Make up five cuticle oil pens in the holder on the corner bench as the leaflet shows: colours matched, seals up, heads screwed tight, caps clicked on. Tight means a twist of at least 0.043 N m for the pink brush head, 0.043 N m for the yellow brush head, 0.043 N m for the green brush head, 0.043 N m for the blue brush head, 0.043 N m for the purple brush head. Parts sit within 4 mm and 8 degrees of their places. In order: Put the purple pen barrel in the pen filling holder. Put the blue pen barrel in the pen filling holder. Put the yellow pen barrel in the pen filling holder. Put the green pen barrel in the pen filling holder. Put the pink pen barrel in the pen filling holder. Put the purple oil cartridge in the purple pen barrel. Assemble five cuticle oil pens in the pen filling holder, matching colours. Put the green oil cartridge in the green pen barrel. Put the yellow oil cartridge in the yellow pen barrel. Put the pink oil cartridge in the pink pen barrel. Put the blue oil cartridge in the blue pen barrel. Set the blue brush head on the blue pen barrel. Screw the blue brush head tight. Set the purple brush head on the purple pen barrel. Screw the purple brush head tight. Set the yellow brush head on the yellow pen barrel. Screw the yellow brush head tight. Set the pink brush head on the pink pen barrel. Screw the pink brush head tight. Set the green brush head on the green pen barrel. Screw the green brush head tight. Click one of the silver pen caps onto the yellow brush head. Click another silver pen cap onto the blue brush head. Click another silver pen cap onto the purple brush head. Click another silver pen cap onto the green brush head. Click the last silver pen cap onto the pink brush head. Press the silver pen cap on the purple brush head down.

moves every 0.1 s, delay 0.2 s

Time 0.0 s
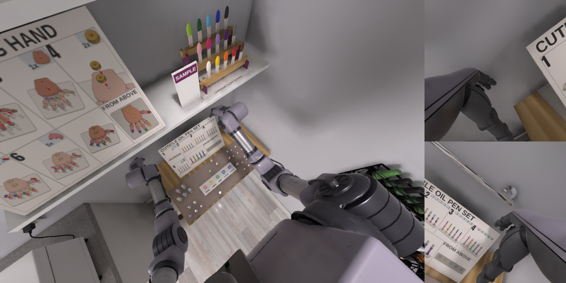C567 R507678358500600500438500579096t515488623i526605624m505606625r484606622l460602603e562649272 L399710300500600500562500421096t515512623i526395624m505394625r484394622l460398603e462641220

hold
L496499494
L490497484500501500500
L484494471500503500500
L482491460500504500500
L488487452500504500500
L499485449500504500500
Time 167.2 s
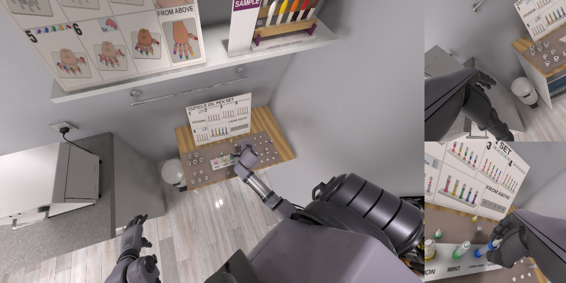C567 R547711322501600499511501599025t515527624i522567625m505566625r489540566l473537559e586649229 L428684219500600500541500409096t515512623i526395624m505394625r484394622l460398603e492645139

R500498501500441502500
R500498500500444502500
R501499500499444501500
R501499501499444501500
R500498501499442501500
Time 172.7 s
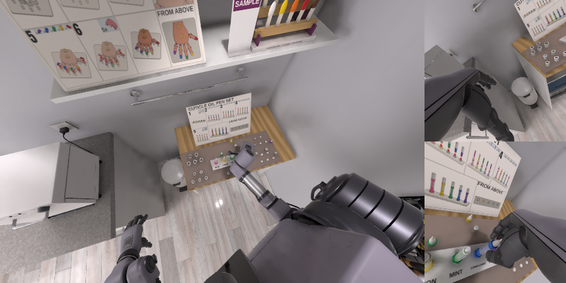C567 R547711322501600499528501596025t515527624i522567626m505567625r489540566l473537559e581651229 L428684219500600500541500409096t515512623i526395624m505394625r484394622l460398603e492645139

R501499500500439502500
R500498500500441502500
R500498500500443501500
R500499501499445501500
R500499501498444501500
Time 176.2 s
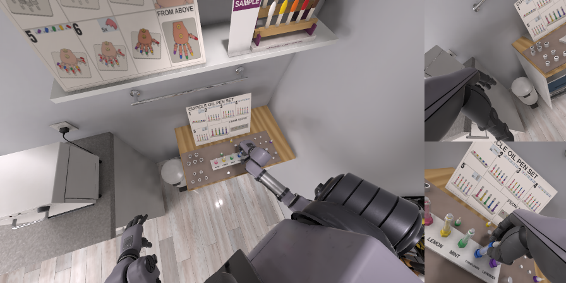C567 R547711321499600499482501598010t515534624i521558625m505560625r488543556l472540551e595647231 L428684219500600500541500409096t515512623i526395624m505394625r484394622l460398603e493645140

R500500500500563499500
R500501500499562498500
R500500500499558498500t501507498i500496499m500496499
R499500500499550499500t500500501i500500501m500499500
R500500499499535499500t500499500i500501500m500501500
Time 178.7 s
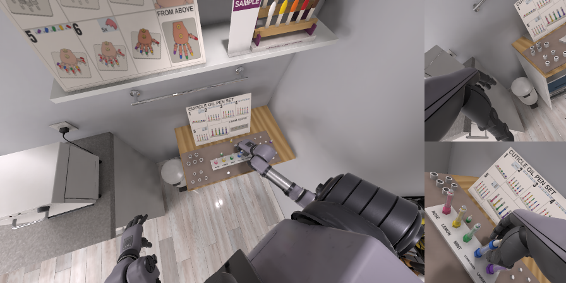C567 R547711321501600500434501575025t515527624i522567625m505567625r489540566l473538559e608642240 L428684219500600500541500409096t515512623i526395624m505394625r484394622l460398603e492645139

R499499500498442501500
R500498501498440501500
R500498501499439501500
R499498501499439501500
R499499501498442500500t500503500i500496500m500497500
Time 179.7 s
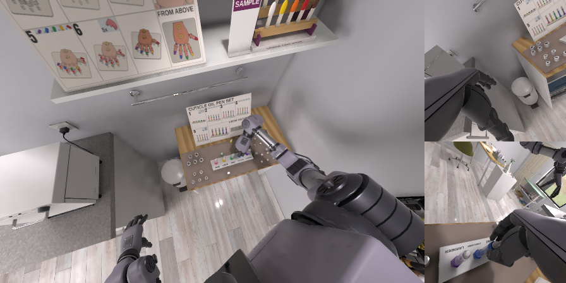C567 R547711322499600501458500409017t515531624i522562625m505563625r489540566l473538559e589644276 L428684219500600500541500409096t515512623i526395624m505394625r484394622l460398603e493645140

Rt500502499i500498499m500499499
Rt501509497i500496498m500498498r500500499l500500499
Rt502516495i500495497m500496497r500500497l500500497
R500500500500501500500t502517495i499493498m500494498
R500500500500504500500t502515496i499493498m500493498r500500497
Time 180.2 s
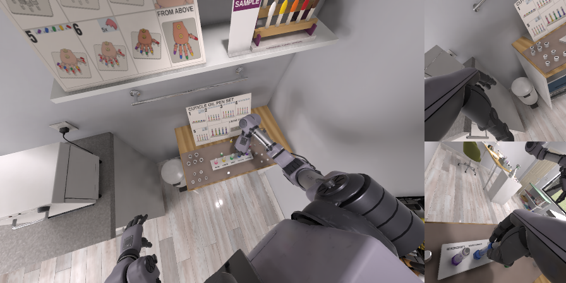C567 R547711322500600500463500407013t515532624i521559625m505559625r489540566l473538559e587644277 L428684219500600500541500409096t515512623i526395624m505394625r484394622l460398603e493645139

R500500500500517500500m500493497r500500497l500500498
R501500500500531500500t501513496i499492497l500500498
R502500499500546500500r500500497l500500498
R501500499501556500500r500501497l500501498
R500501499501560501500
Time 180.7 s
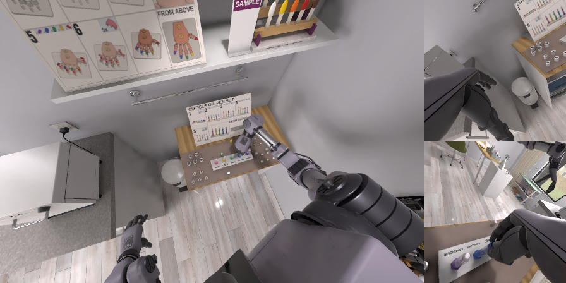C566 R546711324501600500442500419010t515534624i521559625m505560625r489540561l473538555e593643278 L427684222500600500541500409096t515512623i526395624m505394625r484394622l460398603e491645142

R500501499501562502500
R500500499500561502500r500501498l500501498
R500500499501557501500
R499500499501556501500
R499500499501557501500t502514495r500501499l500501499
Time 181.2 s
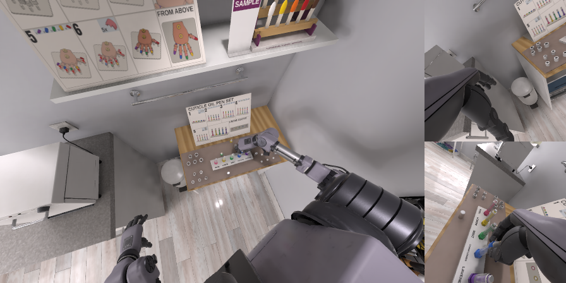C567 R548711322501600499401501511010t514534624i521558625m505559625r488541557l473539553e616634261 L429684219500600500541500409096t515512623i526395624m505394625r484394622l460398603e492645139

R499500499501558500500
R499501500501560499500
R498501500501561499500
R499500500501562498500
R499500500501563498500
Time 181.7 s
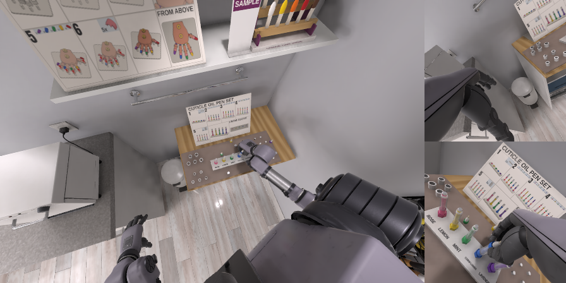C567 R547711322499600498459501591010t515534624i521558625m505559625r488543556l472540551e602644235 L428684219500600500541500409096t515512623i526395624m505394625r484394622l460398603e493645139

R499501500501561498500
R500501500501562499500
R500500500500562499500
R500500500499558499500t501508498i500496499m500496499
R499500500499550498500t500501500i500499500m500499500
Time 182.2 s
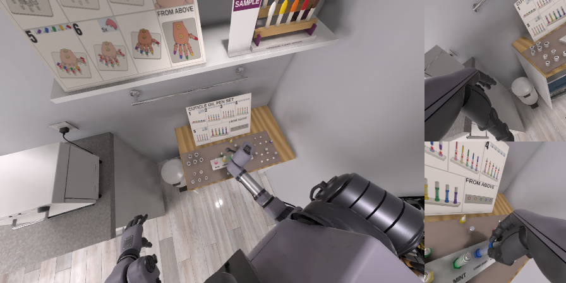C567 R547711322498600500564501577010t515534624i521558625m505559625r488543556l472540551e573653232 L428684219500600500541500409096t515512623i526395624m505394625r484394622l460398603e493645139

R500500500499537498500t500499500i500501500m500501500
R500500500499518499500
Rt500500499i500501500m500501500
Rt500499500i500501500m500501500
Rt500496500i500505500m500505500
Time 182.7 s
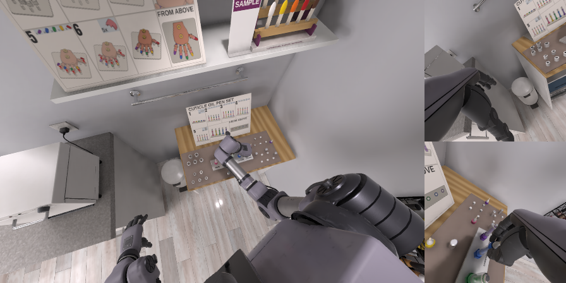C567 R547711322500600501599500511014t514531624i522559625m505561625r488543556l472540551e560654247 L428684219500600500541500409096t515512623i526395624m505394625r484394622l460398603e493645139

Rt501495500i501508500r500498504l500498504
R500500500500499500500t501497500i501506500m500504500r500497506l500499504
R500500500500484500500i500502500r500498508l500499505
R500500499500464500500l500499505
R501501498500449500500r500500504
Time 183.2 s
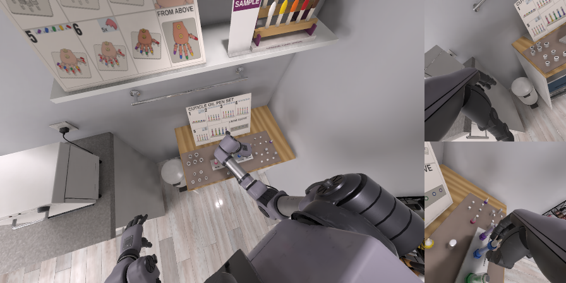C567 R547711322500600500599500511024t515527624i522567625m505566625r489541559l473539554e560654247 L428684219500600500541500409096t515512623i526395624m505394625r484394622l460398603e492645139

R501501499500442500500l500499503
R500500500501438500500
R500499499501437501500r500500501
R501499499501438501500
R501498499501437501500
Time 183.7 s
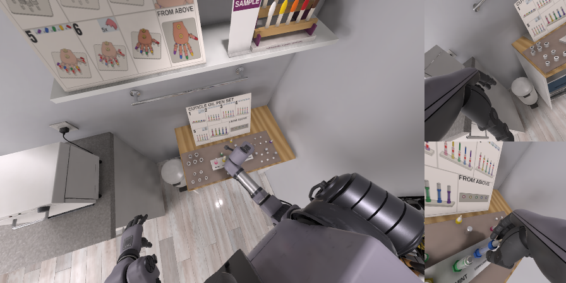C567 R547712322501600499554501584024t515527624i522566625m505566625r489540565l473537559e574652231 L428684219500600500541500409096t515512623i526395624m505394625r484394622l460398603e492645139

R501498500501439501500
R500499500500441501500
R500499500500442501500
R500499500500443502500
R501499500499442501500
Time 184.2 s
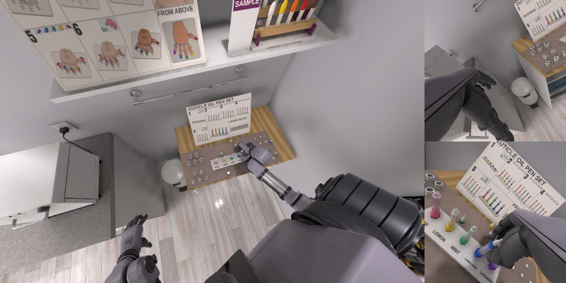C567 R547712321502600500449501586024t515527624i522566625m505566625r489540566l473537559e603644235 L428684219500600500541500409096t515512623i526395624m505394625r484394622l460398603e492645139

R501498501499442501500
R500498501499440501500
R500498501498440501500
R499498500498441501500t500502500i500497500m500497500
R499498501499445501500t500504500i500495500m500496500
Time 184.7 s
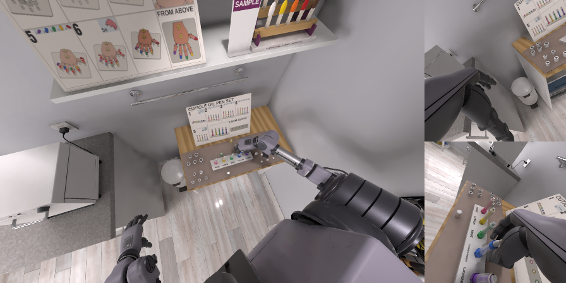C567 R548712322501600501400501498024t515527624i522566625m505566625r489540566l473537559e615635262 L429684219500600500541500409096t515512623i526395624m505394625r484394622l460398603e492645139

R499499500499457500500m500496500
R499499500498478499500t500504500i500495500m500496500
Rt500503500i500495500m500496500
Rt500503500i500495500m500495500
R500500499500500500500t500499500i500499500m500495500
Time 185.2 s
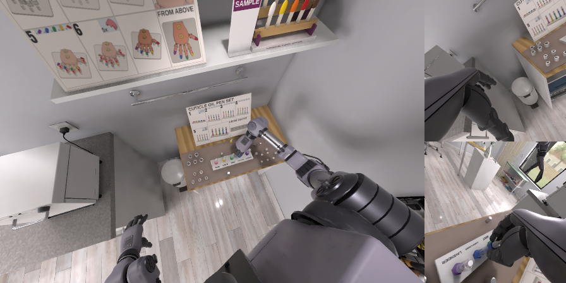C567 R547711322500600501433500426016t515531624i522561625m505562625r489540566l473537559e598641274 L428684219500600500541500409096t515512623i526395624m505394625r484394622l460398603e493645139

Rt501505499i500497499m500499499
Rt501512497i500495498m500498498r500500497l500500498
Rt501513496m500498498
Rm500496498r500500497l500500497
Rt501511497i499493498m500494498r500500497
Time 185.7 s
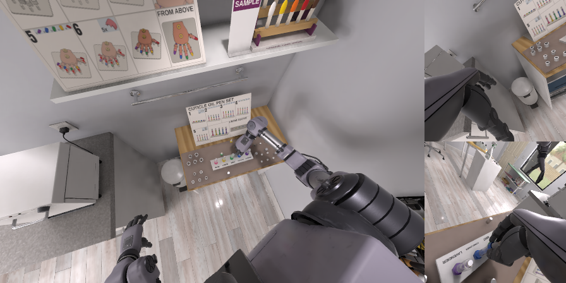C567 R547711322500600500433500426012t515532624i521558625m505559625r489540565l473537559e598641275 L428684219500600500541500409096t515512623i526395624m505394625r484394622l460398603e492645139

R500500500500501500500r500500497l500500498
R500500500500503500500r500500497l500500498
R500500500500511500500t501512497r500501497l500500498
R500500500500526500500l500500498
R501501500500541500500t502513496m500494497r500501498l500501498
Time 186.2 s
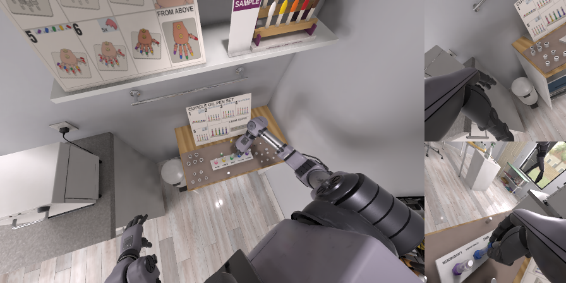C567 R547711322500600500432500427011t515533624i521558626m505559625r489540560l473537555e598641274 L428684219500600500541500409096t515512623i526395624m505394625r484394622l460398603e492645139

R501501499500553500500t502515495i499492497m500493497r500501498l500501498
R500501499501558500500l500501498
R500501499501559501500r500501499
R499501499501560501500r500501499l500501499
R499500499501558501500r500501499
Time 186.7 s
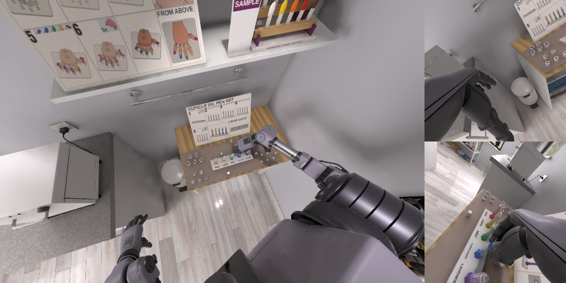C567 R547711322502600499400502493010t515533624i521557625m505559625r488542557l473538552e614635264 L428684219500600500541500409096t515512623i526395624m505394625r484394622l460398603e492645139

R499500499502557500500
R499501499502557500500
R499501499501558500500
R499501500501559499500
R499501501501562498500
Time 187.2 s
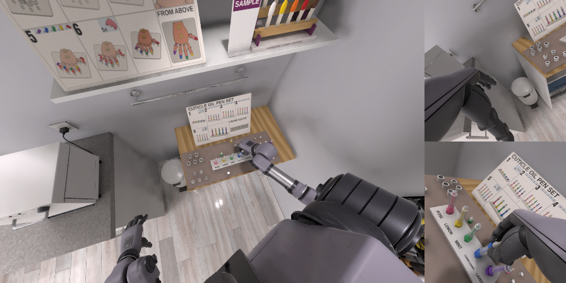C567 R547711322499600499445501584010t514533624i521557625m505559625r488543556l472539551e605643237 L428684219500600500541500409096t515512623i526395624m505394625r484394622l460398603e492645139

R499501500501562499500
R499501500500561499500
R500501500500555498500t504515495l500501499
R499500500500546498500
R500500499500527499500
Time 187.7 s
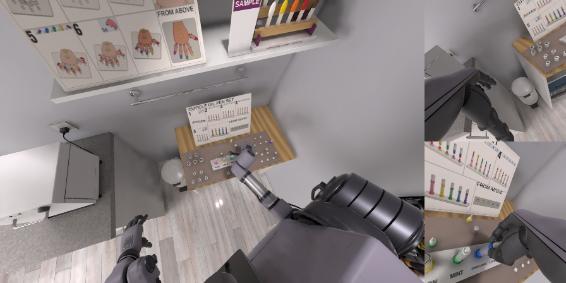C567 R547711322498600500548501588010t513533624i521557625m505559625r488543556l472539551e577652230 L428684219500600500541500409096t515512623i526395624m505394625r484394622l460398603e493645139

R500500499499510499500t507516495m500491496
hold
R500501499
Rt502511497i500496499m500493497
R500500499500499500500t500504499i500499500m500498499
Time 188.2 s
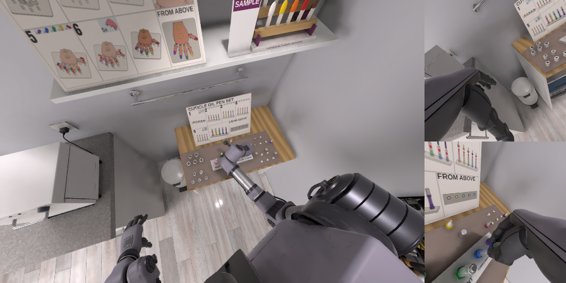C567 R547711322500600500581500559009t515534624i521556625m505560626r488543556l472540550e567654236 L428684219500600500541500409096t515512623i526395624m505394625r484394622l460398603e493645139

Rt499500500i500501500m500501500
R501501499500499500500t500499500
Ri500501500
Rt501499500i500501500m500501500
Rt500497500i500503500m500503500
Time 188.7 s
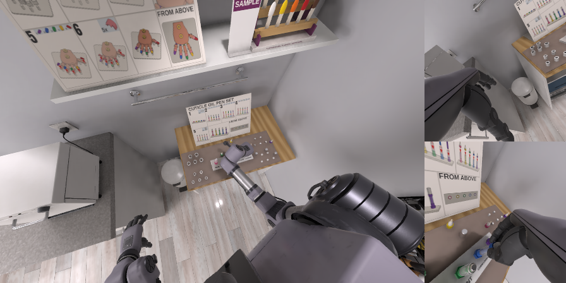C567 R547711322500600500580500560012t515532624i521557625m505562626r488543556l472540550e567654236 L428684219500600500541500409096t515512623i526395624m505394625r484394622l460398603e493645139

R500500500t500494500i501509500m500506500r500499503l500499503
Ri501509500r500499505l501498505
R499495500t500498500m500503500r500499505l501497506
R500485500500501500500r500499506l500499505
R500476500500502500500r500499505l500500504
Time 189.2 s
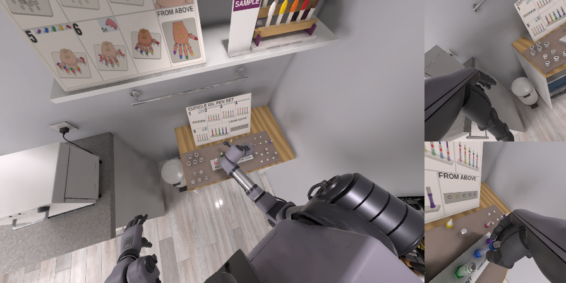C567 R547711322500600500580500560025t515526624i522566625m505567626r488542559l473539554e567654236 L428684219500600500541500409096t515512623i526395624m505394625r484394622l460398603e492645139

R501468501r500499504
R510470505500500500500
R528482512500498500500
R543497518500497500500
R549508520500496500500
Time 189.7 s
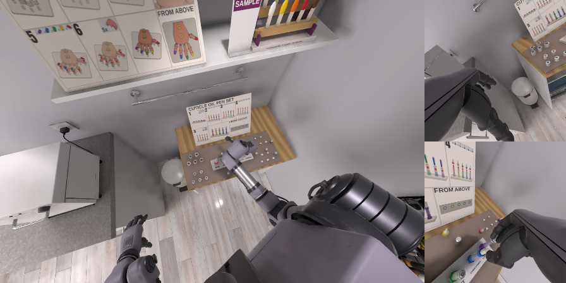C566 R549698326500600500581500559026t515527624i522567625m505568626r489540565l473538559e568654239 L427684222500600500541500409096t515512623i526395624m505394625r484394622l460398603e491645142

R549515520500495500500
R546519519500495499500
R546521519500496499500
R546522519500496500500
R545522519500495500500
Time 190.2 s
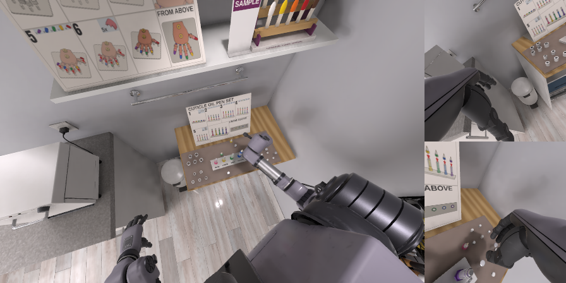C567 R575705334500600500575500566026t515527624i522567625m505568626r489540566l473538559e597647247 L428684219500600500541500409096t515512623i526395624m505394625r484394622l460398603e492645139

R546524519500495500500
R543523518501496500500
R541523516501497500500
R535521514500497500500
R525515511
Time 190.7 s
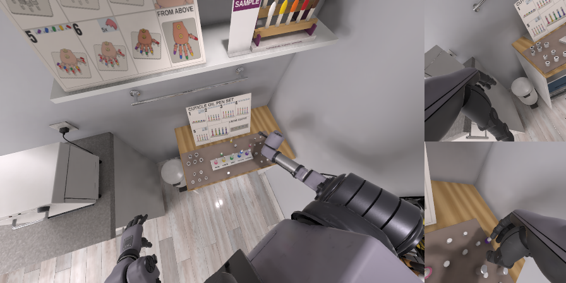C567 R599717344500600500570500571026t515527624i522567625m505568626r489540566l473538559e612638256 L428684219500600500541500409096t515512623i526395624m505394625r484394622l460398603e492645139

R515509507501499500500
R507504502
hold
hold
hold
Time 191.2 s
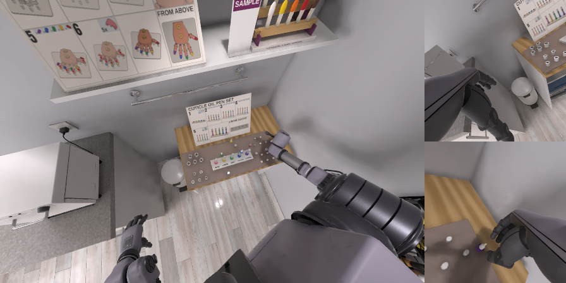C567 R608723348500600500568500573026t515527624i522567625m505568626r489540566l473538559e614636260 L428684219500600500541500409096t515512623i526395624m505394625r484394622l460398603e492645139

R498508502
R497516505
R496521506
R497522505t500501500m500497499
R498520502t500505500i500496500m500494499
R499517501m500495500
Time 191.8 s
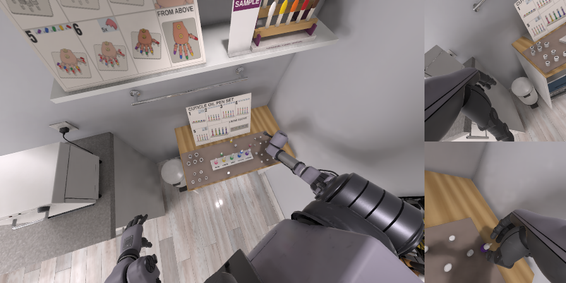C567 R608728349500600500568500573026t515527624i522567625m505568626r489540566l473538559e608640261 L428684219500600500541500409096t515512623i526395624m505394625r484394622l460398603e493645139

R500509500t500504500i500496500m500496500
R501503500500499500500t500504500i500496500m500496500
Rt500504500i500496500m500495500
R500500500500499500500t500502500i500496500m500495500
Rt500503499i500499500m500499499
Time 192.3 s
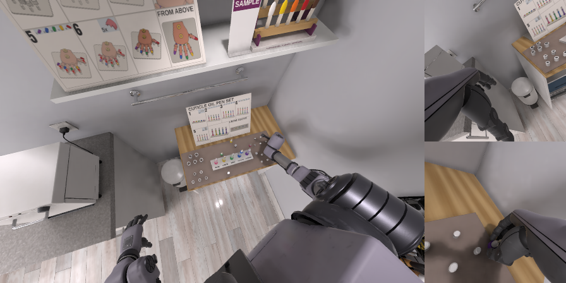C567 R607735350500600500568500573015t515532624i522563625m505561625r489540566l473538559e602643263 L428684219500600500541500409096t515512623i526395624m505394625r484394622l460398603e493645139

Rt501508497i500498499m500498498r500500499l500500499
Rt501514495i500495498m500496497r500500497l500500497
Rt501514495m500494497
R500498500500499500500t501512496i499493497r500500497
R500492499500496500500r500500497l500500498
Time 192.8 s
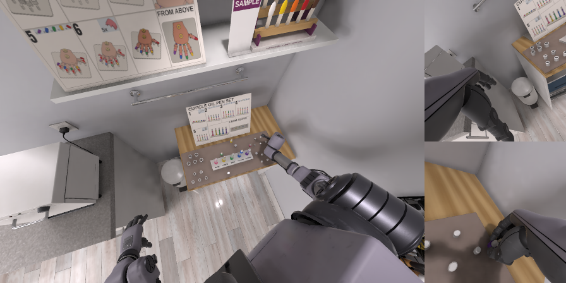C567 R607735350500600500567500574011t515534624i522562625m505560625r489540564l473538558e602643263 L428684219500600500541500409096t515512623i526395624m505394625r484394622l460398603e492645139

R498485498500491500500l500500498
R493482496500477500500i499493498r500500497l500500498
R487483494500464500500l500501498
R483484491500457500500r500501497l500501498
R480484489500454500500
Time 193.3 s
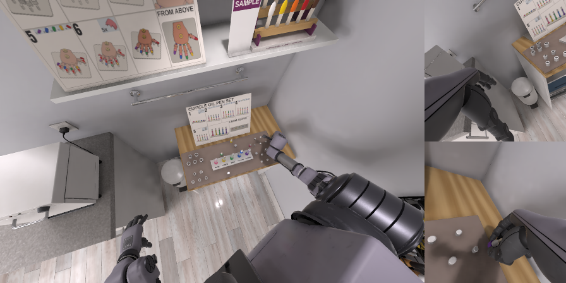C567 R605730349500600500554500584010t515535624i522561625m505559625r489540560l473538554e609639260 L428684219500600500541500409096t515512623i526395624m505394625r484394622l460398603e492645139

R480486490500455501500r500501498l500501498
R481486490500456501500
R483487491500459501500
R484488492500462501500r500502499
R484489493500464501500
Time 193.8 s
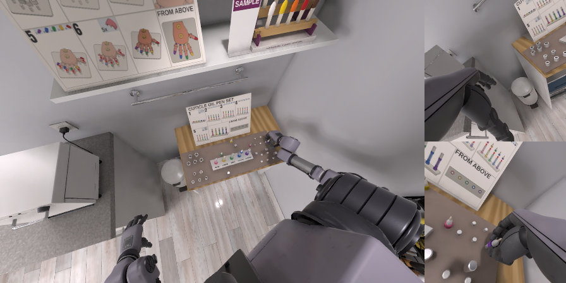C567 R596722344501600500477500597010t515535623i522561625m505559625r488542556l472540551e624628257 L428684219500600500541500409096t515512623i526395624m505394625r484394622l460398603e492645139

R484490493499466500500
R484490492499466500500
R483489491499464500500
R481487491499460500500
R478487491499456501500
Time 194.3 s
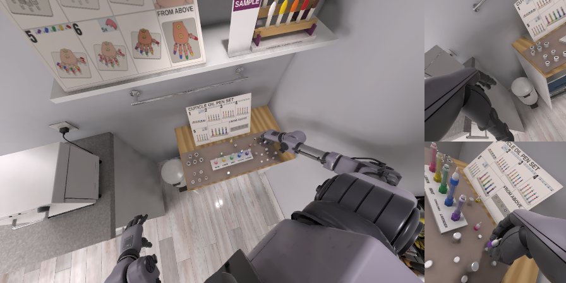C567 R588717340501600501423500564010t515535623i522561625m505559625r488543555l472540551e631616268 L428684219500600500541500409096t515512623i526395624m505394625r484394622l460398603e492645139

R477487490499453501500
R477487489499453501500
R477488488499453500500
R477489489499453500500
R477489489499453500500
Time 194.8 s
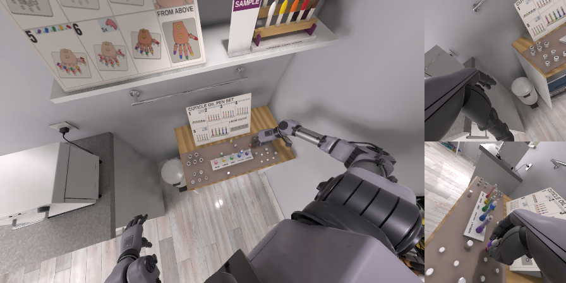C567 R577711334500600501401500490010t515535623i522561625m505559625r488543555l472540551e627615279 L428684219500600500541500409096t515512623i526395624m505394625r484394622l460398603e493645139

R477490489499454499500
R478493489499456499500
R480496491499462499500
R485501493499470499500
R491503496499480499500
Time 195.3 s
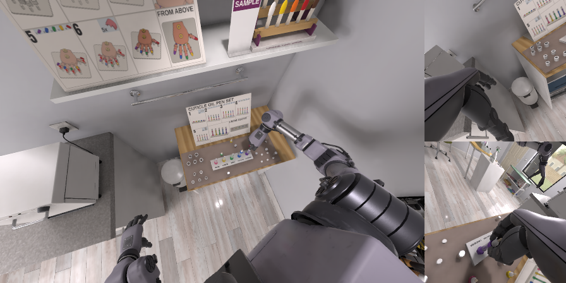C567 R565706328499600501441500419010t515535623i522561625m505559625r488543555l472540551e610631281 L428684219500600500541500409096t515512623i526395624m505394625r484394622l460398603e493645140

R496502498499490499500
hold
hold
Rt500511497i499492498m500494498l500501500
hold
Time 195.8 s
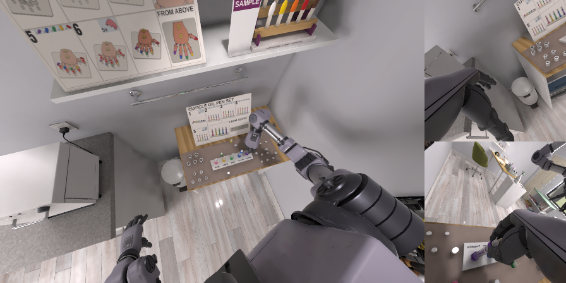C567 R561706326500600500469500405010t515535623i522561625m505559625r488543555l472540551e598638281 L428684219500600500541500409096t515512623i526395624m505394625r484394622l460398603e493645139

R500501501
R500502502
R500504502
R500505502
R500505501
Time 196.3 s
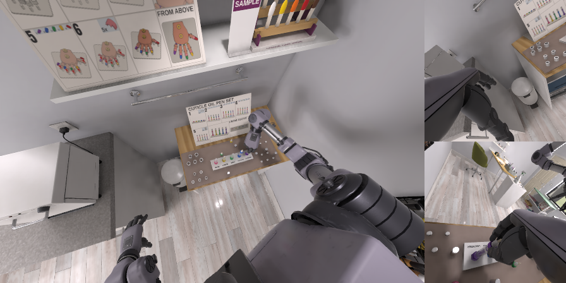C567 R561706326500600500469500405011t514534624i522560625m505559625r488543555l472541551e597639281 L428684219500600500541500409096t515512623i526395624m505394625r484394622l460398603e492645139

R500505500
R500506500
R500506500
R500506500
R500505500t502512496i500494498
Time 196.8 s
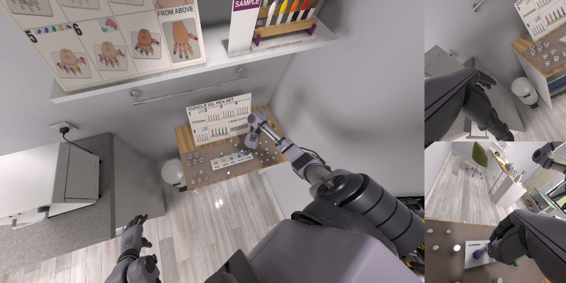C567 R561709326500600500469500405011t514534624i522560625m505559625r488543555l472541551e595640281 L428684219500600500541500409096t515512623i526395624m505394625r484394622l460398603e493645139

R500499500
R500499499
hold
hold
hold
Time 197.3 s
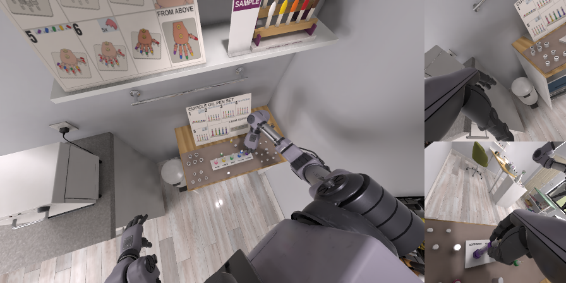C567 R561710327500600500469500405010t515534624i522561625m505559625r488543555l472541551e594640281 L428684219500600500541500409096t515512623i526395624m505394625r484394622l460398603e493645139

hold
R500500499501520500500
R500501497501540500500t502513496i499493497m500494497
R503501497500553500500
R501501498500559501500
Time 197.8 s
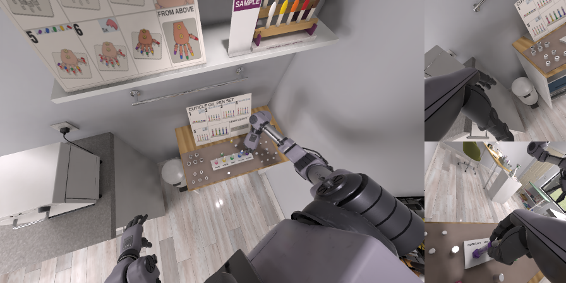C566 R560710329500600501452501412010t515534624i522561625m505559625r488543555l472541551e596639283 L427684222500600500541500409096t515512623i526395624m505394625r484394622l460398603e491645142

R499500499500562501500
R500501498500561501500
R500501498501555502500
R499501498501550502500
R499501499501546501500
